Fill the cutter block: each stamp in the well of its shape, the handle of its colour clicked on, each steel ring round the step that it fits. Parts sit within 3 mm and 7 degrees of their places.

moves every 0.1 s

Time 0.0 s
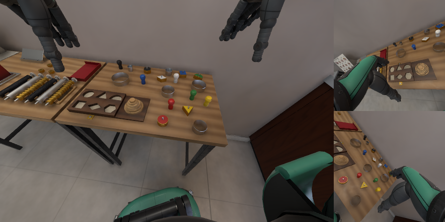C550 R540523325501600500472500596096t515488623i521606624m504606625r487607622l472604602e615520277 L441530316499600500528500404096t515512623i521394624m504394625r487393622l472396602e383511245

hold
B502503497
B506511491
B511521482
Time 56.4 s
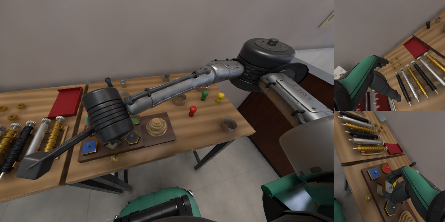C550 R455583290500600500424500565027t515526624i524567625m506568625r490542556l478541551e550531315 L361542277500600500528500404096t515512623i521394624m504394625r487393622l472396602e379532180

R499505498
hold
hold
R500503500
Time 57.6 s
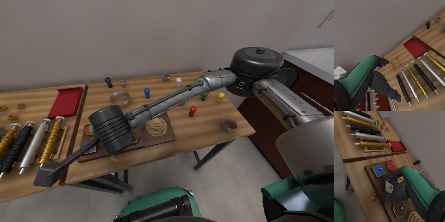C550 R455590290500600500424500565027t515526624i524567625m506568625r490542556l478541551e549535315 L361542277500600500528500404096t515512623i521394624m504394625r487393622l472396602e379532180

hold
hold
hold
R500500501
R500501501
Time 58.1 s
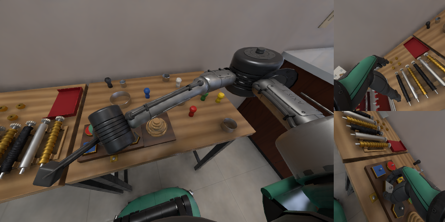C550 R455590290500600500424500565027t515525624i524567625m506568625r490542556l478541551e549535315 L361542277500600500528500404096t515512623i521394624m504394625r487393622l472396602e379532180

hold
hold
Rt500507498i499497499m500497499
R500500501t500499500i500499500m500499500
Ri500501500m500501500
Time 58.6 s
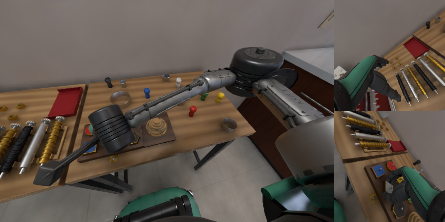C550 R455590290500600500424500565029t515524624i524568625m506568625r490542556l478541551e549535315 L361542277500600500528500404096t515512623i521394624m504394625r487393622l472396602e379532180

Rt500499500i500502500m500502500
Rt500498500i500503500m500503500
Rt500497500i500503500m500503500
Rt499493500i500506500m500506500r500500503l500500502
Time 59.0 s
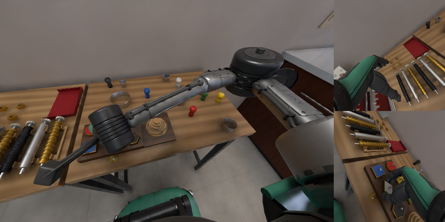C550 R455590290500600500424500565035t516522624i524572625m506572625r490542556l478541551e549535315 L361542277500600500528500404096t515512623i521394624m504394625r487393622l472396602e379532180

Rt499493500r500499504l500499503
Rt499493500r501497505l501497504
Rr500499505l501499505
R502490500r500500504
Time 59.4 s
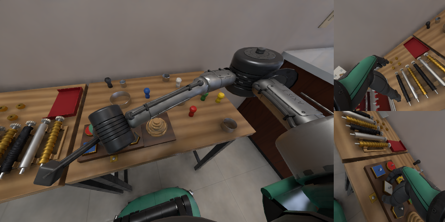C550 R455589290500600500424500565046t514515624i524576625m506576625r490540563l479539557e549535315 L361542277500600500528500404096t515512623i521394624m504394625r487393622l472396602e379532180

R504475502i500499500m500499500r500500504l500500503
R514470509t501504500l500500502e520483500
R529477520t501510499i499496499m500497499r500501500l501500500e541486498
R540486527t500502500i500499500m500499500r500500501l501500501e554493493
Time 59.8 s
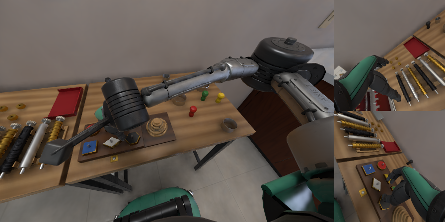C550 R464579296500600500424499565038t515520624i523573625m506574625r490540565l479539559e558529315 L361542277500600500528500404096t515512623i521394624m504394625r487393622l472396602e379532180

R544494530500501500500t500500501i500501500m500501500r500500501e558499488
R545498530t500498501l500500501e558501483
R544500530e556502478
R544500530e552503474
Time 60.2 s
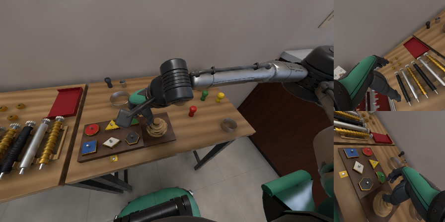C550 R482578310499600501425499566042t515518625i524575625m506575625r490540566l479539560e583530308 L361542277500600500528500404096t515512623i521394624m504394625r487393622l472396602e379532180

R544499530500501500500e548501470
R545500530e542501468
R544499531500501500500
R544500530
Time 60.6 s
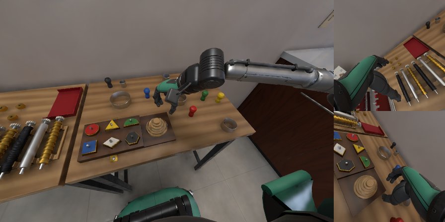C550 R502578323499600500426499567042t515518625i524575625m506575625r490540566l479539560e603530294 L361542277500600500528500404096t515512623i521394624m504394625r487393622l472396602e379532180

R544500530
R545500530500501499500
R545500531
R544499530500501500500
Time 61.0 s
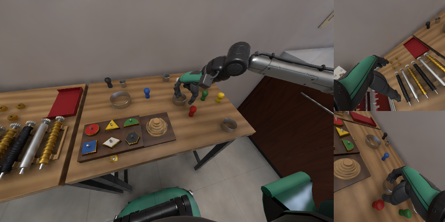C550 R521578336500600500426500567042t515518625i524575625m506575625r490540566l479539560e613531282 L361542277500600500528500404096t515512623i521394624m504394625r487393622l472396602e379532180

R544500530
R544500530
R544500530501501499500
R541500528
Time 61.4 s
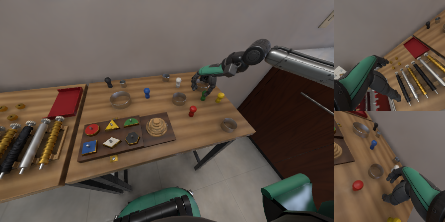C550 R540578350500600500427500568042t515518625i524575625m506575625r490540566l479539560e617531275 L361542277500600500528500404096t515512623i521394624m504394625r487393622l472396602e379532180

R535500523
R523499515
R509499506
hold
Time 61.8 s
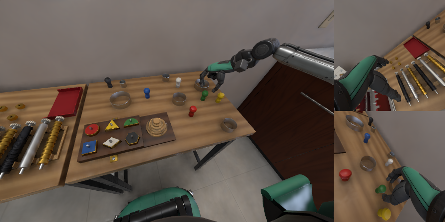C550 R548578355500600500427500568042t515518625i524575625m506575625r490540566l479539560e618531273 L361542277500600500528500404096t515512623i521394624m504394625r487393622l472396602e379532180

hold
hold
R500502500
R499511500499501500500
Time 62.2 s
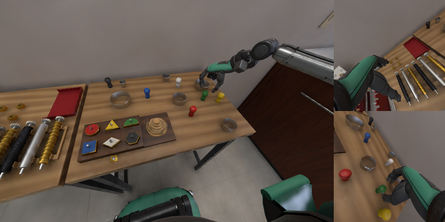C550 R547579355500600501427500568042t515518625i524575625m506575625r490540566l479539560e618531274 L361542277500600500528500404096t515512623i521394624m504394625r487393622l472396602e379532180

R499520500
R499526500
R500527500t500505499i500498500m500498500
R500521499t500510499i500492500m500492500
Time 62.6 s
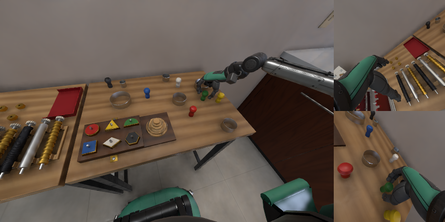C550 R547590355500600499427501569038t515521624i524574625m506574625r490540566l479539560e617533274 L361542277500600500528500404096t515512623i521394624m504394625r487393622l472396602e379532180

R500512499t500513499i500489500m500488500
R500505500t500511500i500489500m500488500
Rt500499500i500499500m500499500
Rt500503499i500498499m500498499r500500499l500500499
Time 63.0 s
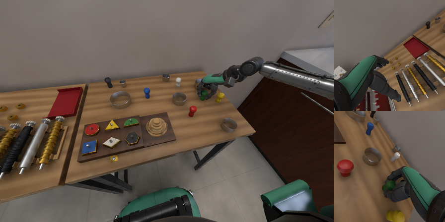C550 R547592355500600500428500569020t515530624i524564625m506564625r490540566l479539560e617533275 L361542277500600500528500404096t515512623i521394624m504394625r487393622l472396602e379532180

Rt501509498i499495499m500496499r500500497l501500497
Rt501511497m500494498
Rr500500497l501500497
Rt500508498i499495499m499495498r500500497l501500497
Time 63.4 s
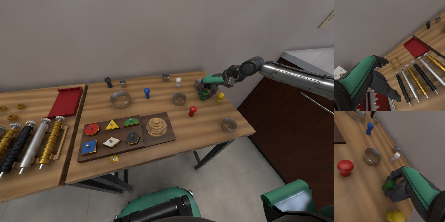C550 R547592355500600500428500569013t516534623i523562625m507562625r490540563l479539556e617533275 L361542277500600500528500404096t515512623i521394624m504394625r487393622l472396602e379532180

Rr500500497
Rr500500497l500500498
Rt501509497r500500497l500500498
R500498499
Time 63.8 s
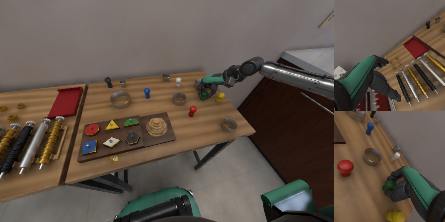C550 R547592355500600500428500569013t515534623i523561625m506562625r491540559l479539553e617533275 L361542277500600500528500404096t515512623i521394624m504394625r487393622l472396602e379532180

R498486498r500501498l500501498
R493473497
R480467490
R466468482i500495498m500495498r499501499l500501499
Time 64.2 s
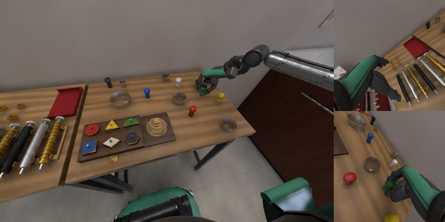C550 R541581352500600500428500569013t515534623i523561625m506562625r491541557l479540552e617532275 L361542277500600500528500404096t515512623i521394624m504394625r487393622l472396602e379532180

R457476477e494495513
R453486475e492494516
R451493474t500508498r500502499l500501500e489496520
R451498473e486498523
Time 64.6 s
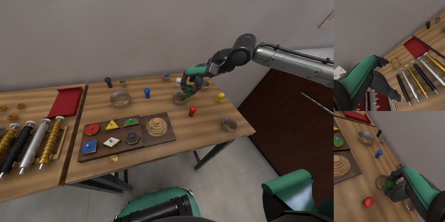C550 R521575340501600500428500569012t515534623i524561625m506562625r490542556l478541551e613530281 L361542277500600500528500404096t515512623i521394624m504394625r487393622l472396602e379532180

R451500473e481498527
R450500474500500501500e478498529
R450500474e473497531
R450499473
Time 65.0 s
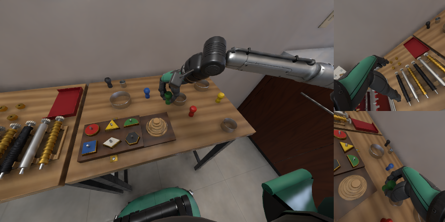C550 R499576329500600500428500569012t515534624i524561625m506562625r490543556l478542551e603529294 L361542277500600500528500404096t515512623i521394624m504394625r487393622l472396602e379532180

R451500473
R451500473
R451500473e453497529
R452501474e450495525
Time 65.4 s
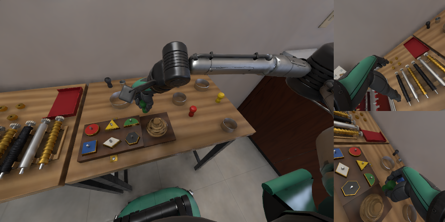C550 R478575317500600500428500569012t515534624i524561625m506562625r490543556l478542551e584528307 L361542277500600500528500404096t515512623i521394624m504394625r487393622l472396602e379532180

R459503478e455497518
R469504483
R483504490
hold
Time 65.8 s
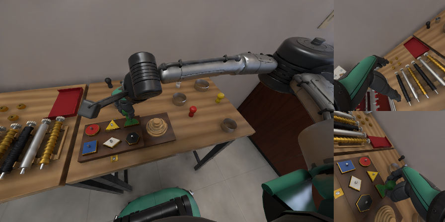C550 R467578311500600500428500569012t515534624i524561625m506562625r490543556l478542551e569528313 L361543277500600500528500404096t515512623i521394624m504394625r487393622l472396602e379532180

hold
hold
hold
Rt502509498
R500502500
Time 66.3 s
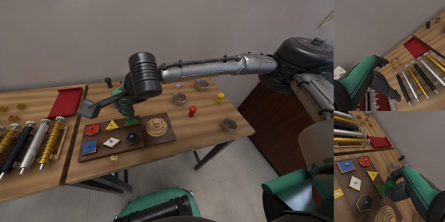C550 R467577311499600500428499569012t515534624i524561625m506562625r490543556l478542551e569528313 L361543277500600500528500404096t515512623i521394624m504394625r487393622l472396602e379532180

R500507500
R499510500
R500511499
R500510500
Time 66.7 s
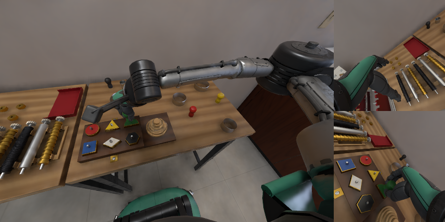C550 R467581311499600500428499569012t515534624i524561625m506562625r490543556l478542551e569530313 L361543277500600500528500404096t515512623i521394624m504394625r487393622l472396602e379532180

R500509500500500499500
R500507500
hold
hold
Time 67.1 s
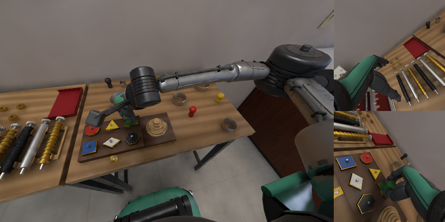C550 R467584311500600500428500569012t515534624i524560625m506562625r490543556l478542551e568532313 L361543277500600500528500404096t515512623i521394624m504394625r487393622l472396602e379532180

R501503500t501512496i498494499m500493498
R501505500t502520492i498491497m500490496
R501508499t502522491i498489496m500488495
R501511499
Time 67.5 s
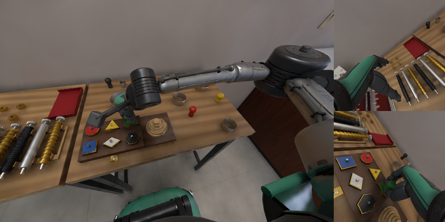C550 R467584311500600501428499569011t515534624i523560624m506562625r490543556l478542551e568532314 L361543277500600500528500404096t515512623i521394624m504394625r487393622l472396602e379532181

R501512500t503522491
R501514500
hold
hold
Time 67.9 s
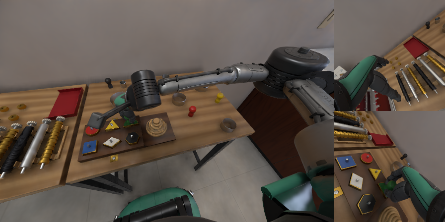C550 R466585312499600502428498569012t515534623i523559624m506561624r490543556l478542551e568533314 L361543277500600500528500404096t515512623i521394624m504394625r487393622l472396602e379532181

R501507500
R501501500e500496501
R501496500e500494500
R501493499e500494500
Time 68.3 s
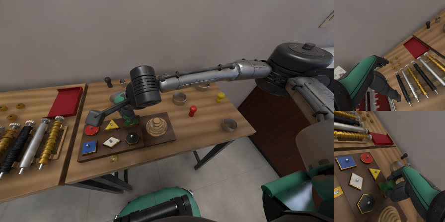C550 R467583311500600500428500569011t515535623i524560624m506562625r490543556l478542551e569531313 L361542277500600500528500404096t515512623i521394624m504394625r487393622l472396602e379532180

R500493499
hold
hold
hold
hold
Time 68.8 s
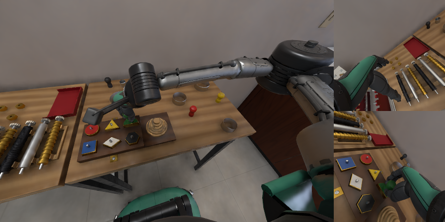C550 R467582311500600500428500569011t515535623i524560624m506562625r490543556l478542551e568530313 L361542277500600500528500404096t515512623i521394624m504394625r487393622l472396602e379532180

hold
R501499499
R501498499
hold
hold
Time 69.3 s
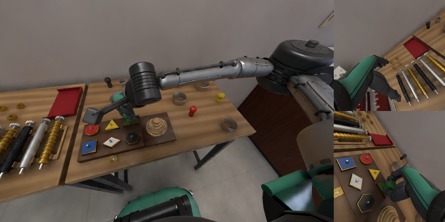C550 R467582310500600500428500569011t515535623i524560625m506562625r490543556l478542551e568529313 L361542277500600500528500404096t515512623i521394624m504394625r487393622l472396602e379532180

hold
R500503500t501511496i499495498m500494497
R500506500t500499500i500499500m500499500
R500504499i500501500m500501500
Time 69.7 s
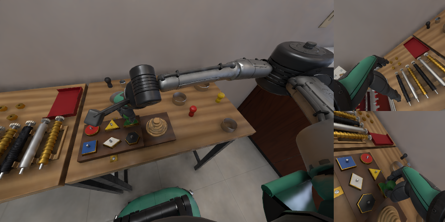C550 R467583311500600500428500569014t515533624i524561625m506562625r490543556l478542551e568530313 L361542277500600500528500404096t515512623i521394624m504394625r487393622l472396602e379532180

Rt500499500i500501500m500502500
Rt500499500i500502500m500503500
R500499500t500498500i500503500m500503500
Rt500490500i500509500m500508500r500499502l501498502
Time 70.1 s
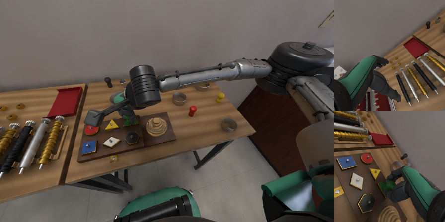C550 R467583310500600500428500569019t515531624i524564625m506566625r490543556l478542551e568530313 L361542277500600500528500404096t515512623i521394624m504394625r487393622l472396602e379532180

Rt500487500i500512500m500510500r500498506l501497503
Rt500489501m500508500r500499505l500498505
Rr500499503
Rr500500502
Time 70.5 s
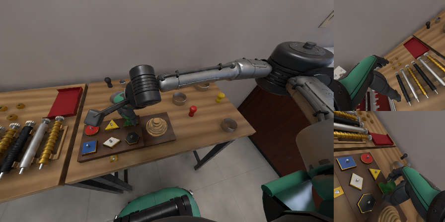C550 R467583310500600500428500569042t515518625i524575625m506575625r490541562l478539556e568530313 L361542277500600500528500404096t515512623i521394624m504394625r487393622l472396602e379532180

R500495500r500500502l501500502
R500480500r500500502
R503468503r500500502l501500502
R511470514r500500502l500500502
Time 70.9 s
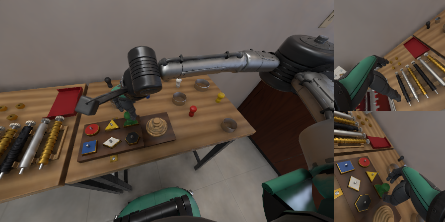C550 R468574312500600500428500569042t515518625i524575625m506575625r490541564l479539558e569527313 L361542277500600500528500404096t515512623i521394624m504394625r487393622l472396602e379532180

R520480526
R528490537r500499501e532499489
R532497543r500499501e532501487
R533500544e531503486
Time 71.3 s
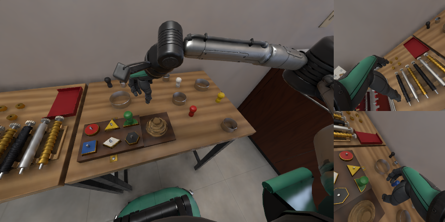C550 R480570328500600500428500569042t515518625i524575625m506575625r490540566l479539559e581526309 L361542277500600500528500404096t515512623i521394624m504394625r487393622l472396602e379532180

R533500544e525504487
R533500544e521504488
R532500544500500501500e518503489
R532499543
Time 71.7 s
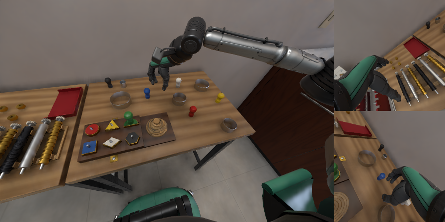C550 R494571348500600500428500569042t515518625i524575625m506575625r490540566l479539559e591528304 L361542277500600500528500404096t515512623i521394624m504394625r487393622l472396602e379532180

R533500543
R533501544
R533502544
R533505543
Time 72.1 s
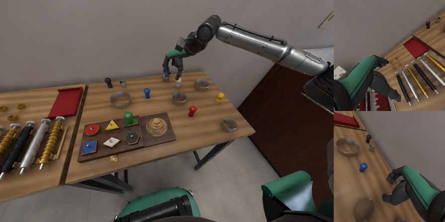C550 R508571367499600499427500569042t515518625i524575625m506575625r490540566l479539559e594530302 L361542277500600500528500404096t515512623i521394624m504394625r487393622l472396602e379532180

R530509539
R523517530
R514519520e497503502
R507511509501500499500
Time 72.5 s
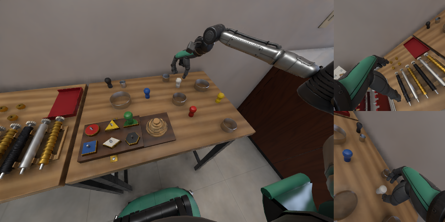C550 R516578379499600499427500569042t515518625i524575625m506575625r490540566l479539559e593532303 L361542277500600500528500404096t515512623i521394624m504394625r487393622l472396602e379532180

R502502502
hold
hold
R499510499
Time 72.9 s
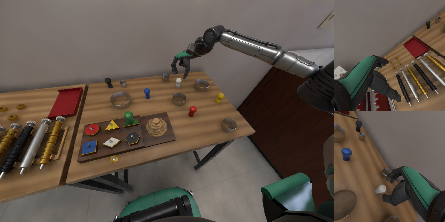C550 R516579379500600500427500569042t515518625i524575625m506575625r490540566l479539559e593532303 L361543277500600500528500404096t515512623i521394624m504394625r487393622l472396602e379532180

R499521499
R499527499
R500527500t500504500i500499501m500497500
R500520500t500509500i500493501m500492500
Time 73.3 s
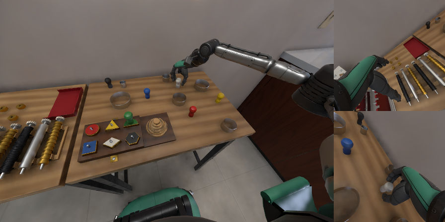C550 R516590379500600500427500569039t515520625i524574625m506573625r490540566l479539559e592536303 L361543277500600500528500404096t515512623i521394624m504394625r487393622l472396602e379532180

R500511500t500513500i500489500m500488500
R500505500t500512500i500487500m500488500
Rt500503499i500497499m500499499
Rt500507498i499495499m500497499r500500498l500500499
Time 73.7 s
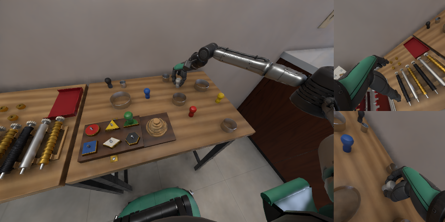C550 R516592379500600500427500569017t515531624i524563625m506563625r490540566l479539559e592537303 L361543277500600500528500404096t515512623i521394624m504394625r487393622l472396602e379532180

Rt500499500i500496500m500496500r499500500l501500500
Rt500503500i500497500m500497500r500501500
Rt501507498i499497499m500498499r500501498l500501498
Rt501512496i499497498m500498498r500500497l500500497
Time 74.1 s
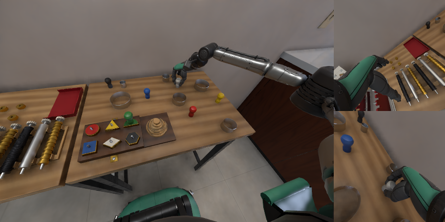C550 R516592379500600500427500569013t515533624i523561625m506561625r490541564l479540558e592537303 L361543277500600500528500404096t515512623i521394624m504394625r487393622l472396602e379532180

Rm500497498r500500497l501500497
Ri499494498m500494498r500500497l501501498
Rt500508498r500500497l501501498
R500498499i499494499l500500498
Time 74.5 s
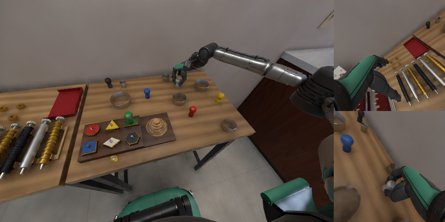C550 R516592379500600500427500569012t515534624i523561625m506561625r490540561l479540555e592537303 L361543277500600500528500404096t515512623i521394624m504394625r487393622l472396602e379532180

R500487499r500500497l500500498
R499474498
R494462491t501510497r500501497l500501498
R489457484e503483499
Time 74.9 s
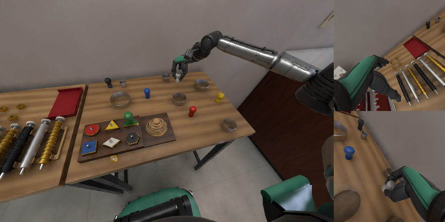C550 R514580376500600500427500569012t515534624i523560625m506561625r490541557l479541552e593534302 L361542277500600500528500404096t515512623i521394624m504394625r487393622l472396602e379532180

R482460475
R477469467r500501499l500501499
R473479462
R471488459
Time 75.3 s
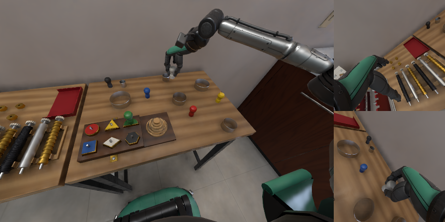C550 R504568361500600501428500569012t515534624i523560625m506561625r490542556l478542551e594528301 L361542277500600500528500404096t515512623i521394624m504394625r487393622l472396602e379532180

R470494458r499501499
R470498458e495493503
R470500457
R470500457
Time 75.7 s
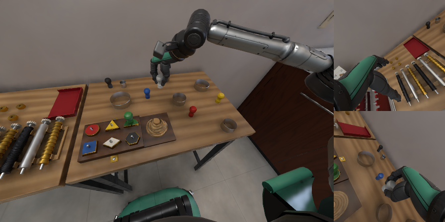C550 R492567343500600501428500569012t515534624i523560625m506561625r490543556l478542551e592526303 L361543277500600500528500404096t515512623i521394624m504394625r487393622l472396602e379532180

R470500457
R470499457
R470500457
R470500457e474494513
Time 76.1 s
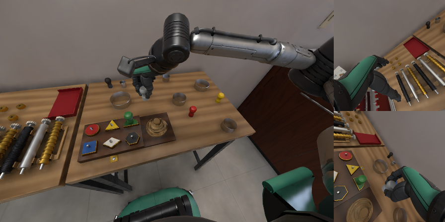C550 R479567324500600501428500569012t515534624i523560625m506561625r490543556l478542551e584525308 L361542277500600500528500404096t515512623i521394624m504394625r487393622l472396602e379532180

R470500457e469492513
R470500457e465492512
R470500457e462493511
R470502457e458493509
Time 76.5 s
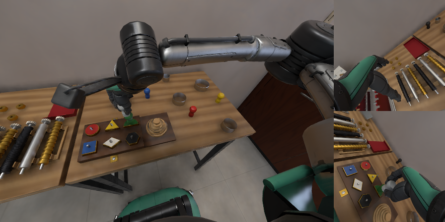C550 R466567305500600501428500569012t515534624i523560625m506561625r490543556l478542551e568522313 L361542277500600500528500404096t515512623i521394624m504394625r487393622l472396602e379532180

R471508458e455496507
R473512461
R481521473
R490525486
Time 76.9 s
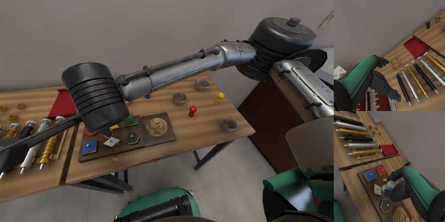C550 R456574291500600501428500569012t515534624i523560625m506561625r490543556l478542551e551522315 L361543277500600500528500404096t515512623i521394624m504394625r487393622l472396602e379532180

R497517494
R500506498
hold
hold
